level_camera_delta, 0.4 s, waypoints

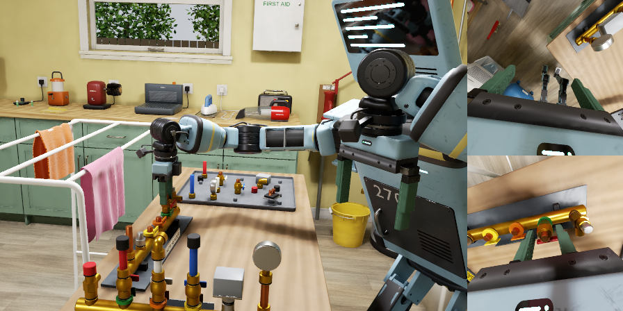R -190 442 1185, 0 100 0, 15 0 99, 41. L 224 233 611, 0 100 0, -50 0 87, 110. Base. Camera 556, 1 25 97, 100 -4 0

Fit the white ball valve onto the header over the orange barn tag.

R511447534500500500500 L500500500 B500500500
